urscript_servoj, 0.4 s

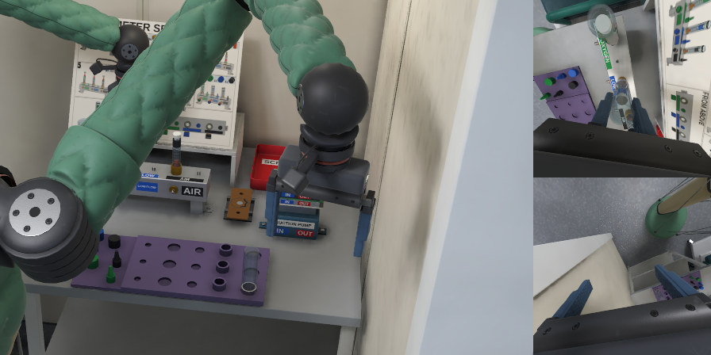R joints 121 14 53 130 49 91 26, 81 -650 565, 0 0 -100, 0 100 0, 110. L joints 110 15 -120 91 110 -66 142, 808 -58 220, 0 0 -100, 97 -24 0, 33. Torso joints 763. Base. Camera -871 -811 1272, 82 20 -54, 28 -96 7
servoj([2.1117, 0.2437, 0.9191, 2.2649, 0.8619, 1.5811, 0.4537]) # right
rq_move(0) # right
servoj([1.9136, 0.2669, -2.0962, 1.5816, 1.9184, -1.1536, 2.4863]) # left
rq_move(179) # left
set_torso([0.763])
set_base([0.000, 0.000, 0.0000])

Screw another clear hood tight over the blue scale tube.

servoj([1.9091, 0.2672, -2.0975, 1.5813, 1.9147, -1.1507, 2.4867]) # left
rq_move(189) # left
set_base([0.000, 0.000, -0.0001])
